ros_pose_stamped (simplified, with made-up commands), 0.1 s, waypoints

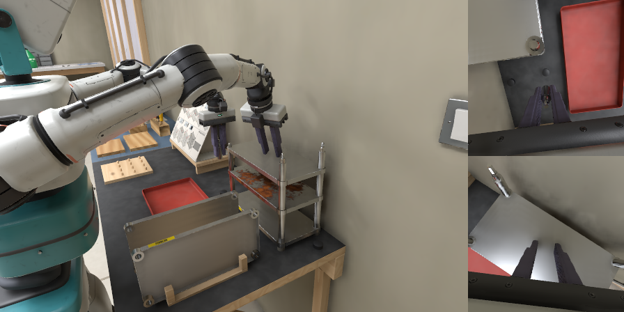R 658 21 249, 32 16 -93, 45 -89 0, 36. L 573 255 184, 0 0 -100, -100 -3 0, 18. Base. Camera 192 -678 582, 39 84 -38, 89 -44 -5
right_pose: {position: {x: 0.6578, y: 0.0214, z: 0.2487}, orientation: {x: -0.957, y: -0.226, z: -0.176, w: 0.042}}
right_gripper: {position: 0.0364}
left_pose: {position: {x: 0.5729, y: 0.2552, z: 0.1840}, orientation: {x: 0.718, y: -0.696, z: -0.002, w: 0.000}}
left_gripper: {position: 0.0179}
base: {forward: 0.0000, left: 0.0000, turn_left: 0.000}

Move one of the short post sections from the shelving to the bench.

right_pose: {position: {x: 0.6586, y: 0.0230, z: 0.2347}, orientation: {x: -0.958, y: -0.230, z: -0.167, w: 0.041}}
right_gripper: {position: 0.0367}
left_pose: {position: {x: 0.5731, y: 0.2669, z: 0.1558}, orientation: {x: 0.719, y: -0.695, z: 0.001, w: 0.001}}
left_gripper: {position: 0.0003}
base: {forward: 0.0001, left: 0.0000, turn_left: -0.001}
